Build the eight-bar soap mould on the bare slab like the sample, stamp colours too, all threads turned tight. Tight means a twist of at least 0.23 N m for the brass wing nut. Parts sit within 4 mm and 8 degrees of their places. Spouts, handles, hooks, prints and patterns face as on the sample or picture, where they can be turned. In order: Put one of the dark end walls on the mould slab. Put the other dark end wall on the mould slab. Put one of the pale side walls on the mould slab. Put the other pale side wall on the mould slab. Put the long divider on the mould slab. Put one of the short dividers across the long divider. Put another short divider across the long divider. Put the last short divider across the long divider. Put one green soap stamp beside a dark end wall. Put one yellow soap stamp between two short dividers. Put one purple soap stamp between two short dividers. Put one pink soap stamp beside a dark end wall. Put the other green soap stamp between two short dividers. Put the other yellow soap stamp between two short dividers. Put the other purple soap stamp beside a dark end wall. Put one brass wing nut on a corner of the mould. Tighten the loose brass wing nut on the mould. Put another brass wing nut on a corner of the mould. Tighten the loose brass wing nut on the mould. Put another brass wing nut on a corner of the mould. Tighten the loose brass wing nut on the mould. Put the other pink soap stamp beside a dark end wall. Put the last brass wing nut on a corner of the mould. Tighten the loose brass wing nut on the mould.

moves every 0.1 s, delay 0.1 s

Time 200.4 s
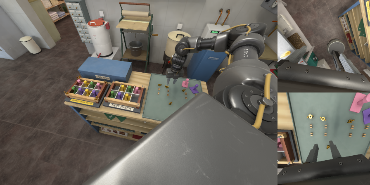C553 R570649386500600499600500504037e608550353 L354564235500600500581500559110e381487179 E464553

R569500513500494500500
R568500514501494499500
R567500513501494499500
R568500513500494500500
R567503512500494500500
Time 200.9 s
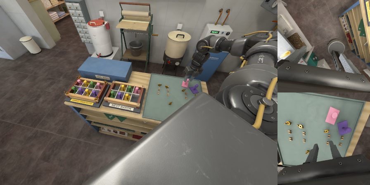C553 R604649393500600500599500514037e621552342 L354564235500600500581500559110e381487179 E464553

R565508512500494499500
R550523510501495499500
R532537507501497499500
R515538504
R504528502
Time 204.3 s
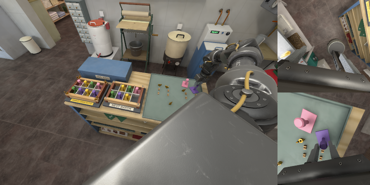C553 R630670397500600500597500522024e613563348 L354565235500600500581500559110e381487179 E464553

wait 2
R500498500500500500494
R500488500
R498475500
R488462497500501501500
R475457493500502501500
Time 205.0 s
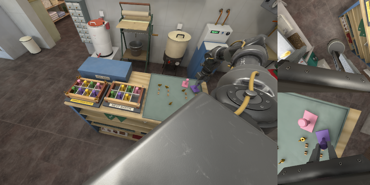C553 R629664397500600500597500522024e615560346 L354564235500600500581500559110e381487179 E464553

R457467488499504500500
R441483486499506500500
R432495485499507500500
R429499484499507500500
R430500483499506500500
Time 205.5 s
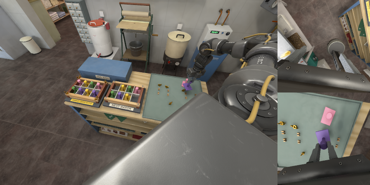C553 R604652392500600500599500513024e622554341 L354564236500600500581500559110e381487179 E464553

R431500483500506501500
R431500483500507501500
R432500483500507501500
R430500483499507500500
R430500484499507500500
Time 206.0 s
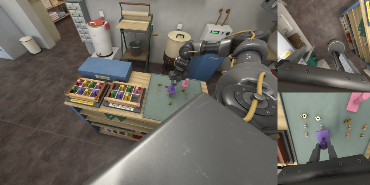C553 R565652382500600500600500501024e609555352 L354564236500600500581500559110e381487179 E464553

R431500484500507500500e454501528
R432500483500507500500e451499526
R432499484500507501500
R431499483500507501500
R432500483500507500500
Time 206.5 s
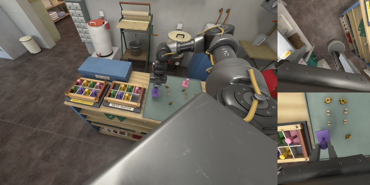C553 R534652375500600500599500490024e590555363 L354564235500600500581500559110e381487179 E464553

R432500484500506500500
R435500485499506500500
R442500486500506501500e446504505
R456499489500504501500e459502502
R472499493500503501500e471500501
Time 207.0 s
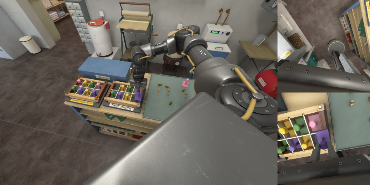C553 R502653367500600500598500479024e560559369 L354565235500600500581500559110e381487179 E464553

R488500496
hold
R501500500500500500500
R501500501
hold
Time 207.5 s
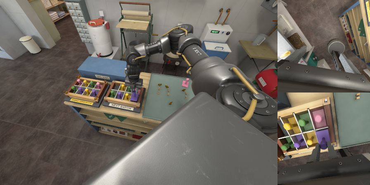C553 R497652366499600499597500477024e552557369 L354563235500600500581500559110e381486179 E464553

R499501500
R500504500
R500506500500500499500
R500507501
R500507500
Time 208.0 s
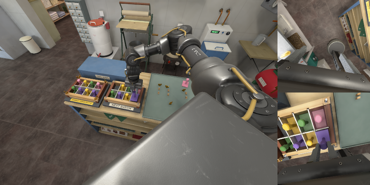C553 R497653366500600499597499477024e552558369 L354563236500600500581500559110e381486179 E464553

R500507500
R500506500
hold
hold
hold
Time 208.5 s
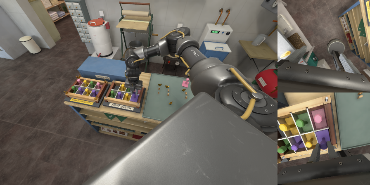C553 R497656366500600499597499477024e551560369 L354563235500600500581500559110e381486179 E464553

R501505500
R501510500
R500513499
R499513500
R500513500
R501512500
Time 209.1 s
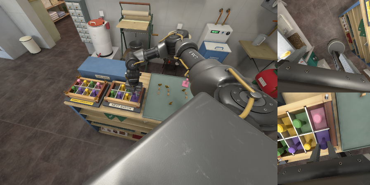C553 R497661366501600499597499477024e550564368 L354563235500600500581500559110e381486179 E464553

R500509500
R500507500
R500504500
hold
hold
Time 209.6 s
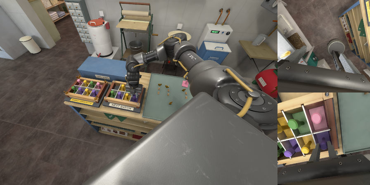C553 R497665367501600499597499477024e550566368 L354563236500600500581500559110e381486179 E464553

hold
R500501500500500500513
hold
hold
hold
hold
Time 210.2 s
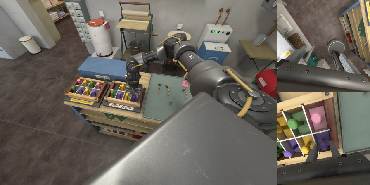C553 R497665366501600499597499477037e549566368 L354563235500600500581500559110e381486179 E464553

hold
R500487500
R502475500500498500500
R510465499500490500500
R522467498500480500500
R534477497499469500500
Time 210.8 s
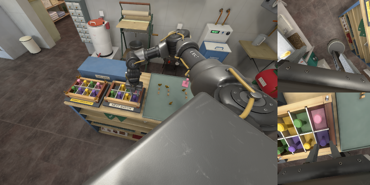C553 R499657366500600500598499483037e552561369 L354564235500600500581500559110e381486179 E464553

R541491497499462500500e538486498
R544500497500459500500e540491496 Le499498499
R544501498500458501500e542494494
R545502497500458500500e544497492
R543498497500458500500e543495490
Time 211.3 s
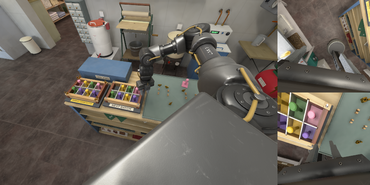C553 R520652365500600500586500551037e576555367 L354565235500600500581500559110e381487179 E464553

R545500496500457500500e542494488
R545500497500458500500
R545500497500457500500
R545501497500457500500
R544500497500457500500
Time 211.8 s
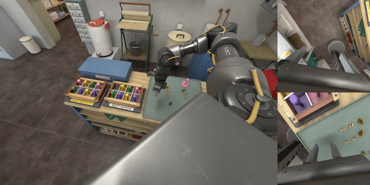C553 R542652363500600500529500596037e598553359 L354564235500600500581500559110e381487179 E464553

R544500497500458500500
R544500497500458500500
R543502497500459500500
R535514497500466500500
R527527498500474499500
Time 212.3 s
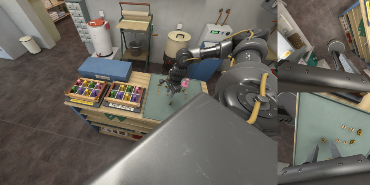C553 R564653362499600500459500591037e616554346 L354564236500600500581500559110e381487179 E464553

R514531500500485499500
R505525501
R500514500
hold
hold
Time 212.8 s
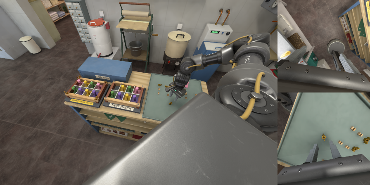C553 R570664361500600499443501582037e616557346 L354564235500600500581500559110e381487179 E464553

hold
hold
R499508501500501500480
R499517501500502500500
R500525500
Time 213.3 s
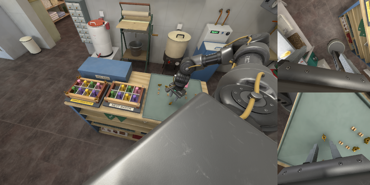C553 R569665361500600500444500583037e615557347 L354564236500600500581500559110e381487179 E464553

R500528500
R500526500
R500521500
R500515500501500501500
R501511499
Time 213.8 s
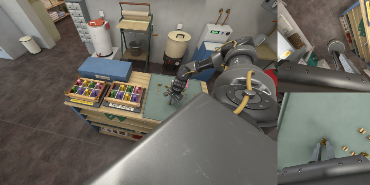C553 R569678361500600500445500583017e609563351 L354564235500600500581500559110e381487179 E464553

R500506500
R500502500
hold
hold
R500500500500500500483
hold
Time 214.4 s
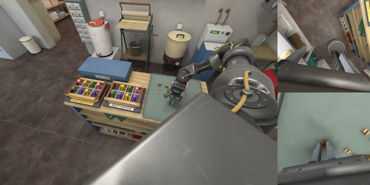C553 R570681361499600500445500583017e609564351 L354564235500600500581500559110e381487179 E464553

hold
hold
hold
hold
R500494500
R500483500
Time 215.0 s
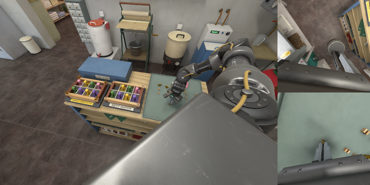C553 R570681361500600500445500583004e609564351 L354564235500600500581500559110e381487179 E464553

R497467499
R491452497
R475453494500499500500
R455467490499497499500
R439484487499497499500e452498533
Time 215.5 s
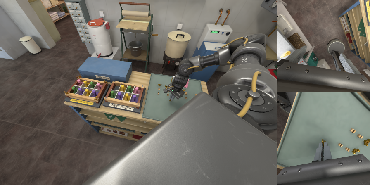C553 R565664360499600501445499583004e613558349 L354564236500600500581500559110e380487179 E464553

R431494487499497499500
R430499488500496500500
R431500487500496500500
R432500489500496501500
R432499493500497501500
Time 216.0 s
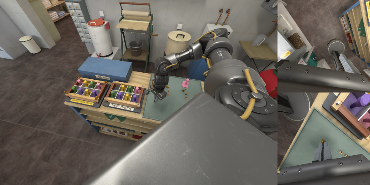C553 R529660353500600500439500579004e577560366 L354565235500600500581500559110e381487179 E464553

R431499499500497500500e429502510
R430500503500496500500e429499505
R430500506500496500500
R431500508500496501500
R432499510500497501500
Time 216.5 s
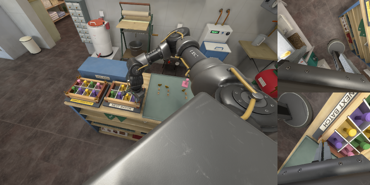C553 R498660354500600500435501576004e548560369 L354564235500600500581500559110e381487179 E464553

R432499512500497501500
R433499514501496500500
R432500516501496500500
R435500517501496500500
R440500517
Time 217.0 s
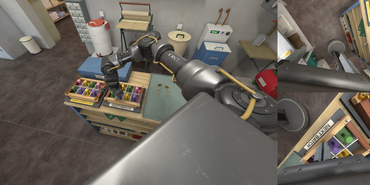C553 R460660361500600499430501571004e510562358 L354564235500600500581500559110e381487179 E464553

R450499515501497501500
R465499511
R482499507
R493500504
hold
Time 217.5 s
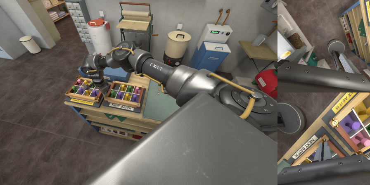C553 R441660366500600500427500569004e493564346 L354564236500600500581500559110e381487179 E464553

hold
hold
R501502500
R501504499
R501507499
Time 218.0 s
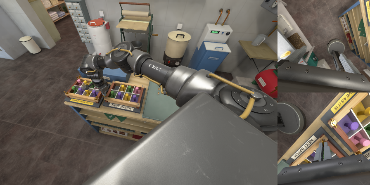C553 R441660367500600500427500569004e493565345 L354564235500600500581500559110e381487179 E464553

R500507500
R500508500
R500507500
R500507500
R500507500
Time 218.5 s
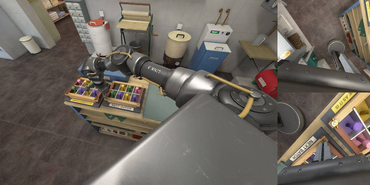C553 R441664367500600500427500569004e492568343 L354564235500600500581500559110e381487179 E464553

hold
hold
R501502499500523500500
R501502499500546500500
R501502499499558500500
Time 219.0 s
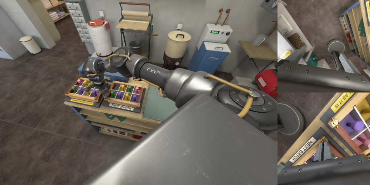C553 R441665367500600500442499581004e491570343 L354564236500600500581500559110e381487179 E464553

R501502499499561500500
R501502499500561500500
R501502499500561500500
R501502499499560500500
R501502499499561500500
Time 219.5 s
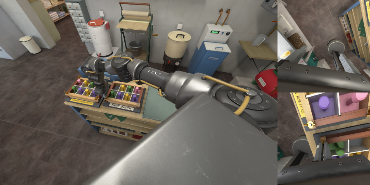C553 R441665367500600501530499595004e491573341 L354564235500600500581500559110e381487179 E464553

R501502499500560500500
R501502499500561500500
R501502499500561500500
R501502498500560500500
R501502498500560500500
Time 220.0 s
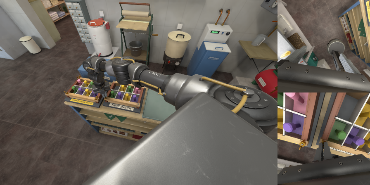C553 R441665367500600500598500522004e490576339 L354564235500600500581500559110e381487179 E464553

R501502498500561500500
R501502498500561500500
R501502498500560500500
R501502498500560500500
R501502498499561500500
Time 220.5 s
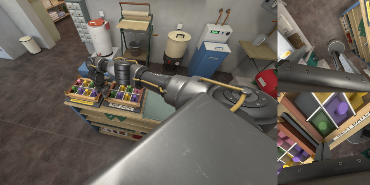C553 R441665367500600501569500428004e491578339 L354564235500600500581500559110e381487179 E464553

R501502498499560500500
R500502498500560500500
R500502498500560500500
R500502499500561501500
R501502499499561501500
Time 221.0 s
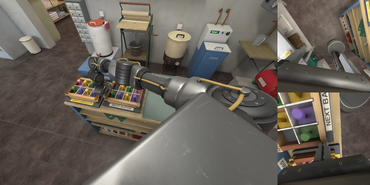C553 R441665367501600501463501407004e492580339 L354564235500600500581500559110e381487179 E464553

R501501499499560501500
R501501499500561500500
R501501499500557500500
R501501499500538500500
hold
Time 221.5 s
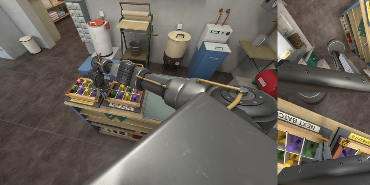C553 R441665367500600500404500473004e493582340 L354564235500600500581500559110e381487179 E464553

R501501499500503500500
R501501499500501500500
hold
hold
R501501499500500500533
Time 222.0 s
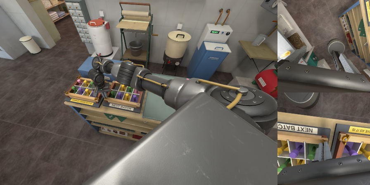C553 R441665367500600500401500487004e494583340 L354564235500600500581500559110e381487179 E464553

hold
hold
hold
hold
hold
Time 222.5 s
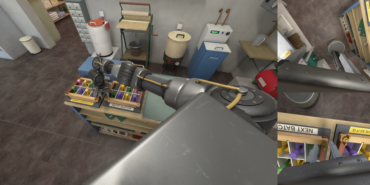C553 R441665367500600500401500487037e494583340 L354564236500600500581500559110e381487179 E464553

R500500500500488500500
R500500500500465500500
R500500500500447500500
R500500500500441500500
R500499500500440500500
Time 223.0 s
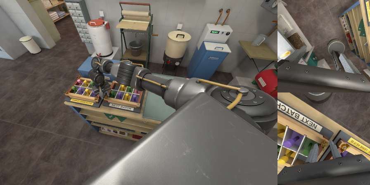C553 R441666367500600500419500441037e493582340 L354564236500600500581500559110e381487179 E464553

R500499500500440500500
R500499500500440500500
R500500500500440500500
R500500500500440500500
R500500500500441500500
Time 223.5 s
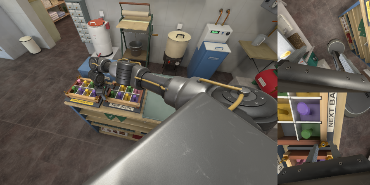C553 R441666367500600500511500401037e492580340 L354564235500600500581500559110e381487179 E464553

R500499500500440500500
R500499500500439500500
R500500500500439500500
R500500500500440500500
R500499500500440500500
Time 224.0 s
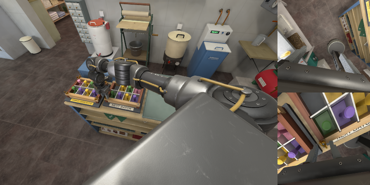C553 R441666367500600500591500460037e491578339 L354564235500600500581500559110e381487179 E464553

R500499500500440500500
R500500500500440500500
R500500500500441500500
R500500500500440500500
R501500500500441500500
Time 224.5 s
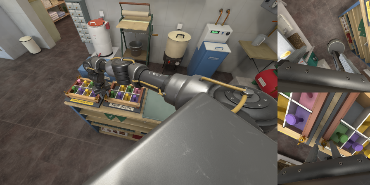C553 R441665367500600500574500567037e490576339 L354564235500600500581500559110e381487179 E464553

R500500500500440500500
R500499501500440500500
R500499500500440500500
R500500500500441500500
R500500500500440500500
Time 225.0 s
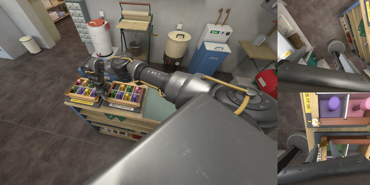C553 R441665367500600500480500598037e491573341 L354564236500600500581500559110e381487179 E464553

R500500500500440500500
R501499500500440500500
R501499500499440500500
R501500500499453500500
R500500500500475500500
